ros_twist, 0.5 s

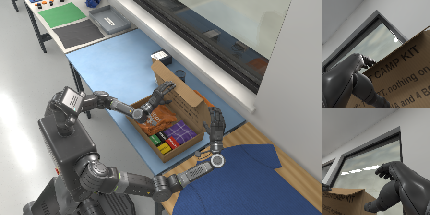R 630 -255 359, 37 92 -10, 27 0 96, 80, tips 15 -1 125, 21 94 126, 4 94 125, -12 95 122, -27 93 108. L 623 31 290, 99 1 -16, -16 -1 -99, 96, tips 15 12 123, 21 -104 125, 4 -106 125, -12 -107 122, -28 -103 103. Base. Camera -72 -850 1385, 39 55 -74, 82 -57 1

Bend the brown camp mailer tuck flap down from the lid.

right_twist: {linear: {x: 0.000, y: 0.000, z: 0.000}, angular: {x: 0.00, y: 0.00, z: 0.00}}
right_gripper: {position: 0.079}
right_thumb: {thumb_x: 0.000, thumb_y: 0.000, thumb_z: 0.000}
right_index: {index_x: 0.000, index_y: 0.000, index_z: 0.000}
right_middle: {middle_x: 0.000, middle_y: 0.000, middle_z: 0.000}
right_ring: {ring_x: 0.000, ring_y: 0.000, ring_z: 0.000}
right_little: {little_x: 0.000, little_y: 0.000, little_z: 0.000}
left_twist: {linear: {x: 0.001, y: -0.001, z: 0.012}, angular: {x: 0.00, y: 0.00, z: 0.00}}
left_gripper: {position: 0.085}
left_thumb: {thumb_x: 0.000, thumb_y: 0.000, thumb_z: 0.000}
left_index: {index_x: 0.000, index_y: 0.000, index_z: 0.000}
left_middle: {middle_x: 0.002, middle_y: 0.000, middle_z: 0.000}
left_ring: {ring_x: 0.000, ring_y: 0.000, ring_z: 0.000}
left_little: {little_x: 0.000, little_y: 0.000, little_z: 0.000}
cmd_vel: {linear: {x: 0.000, y: 0.000}, angular: {z: 0.000}}
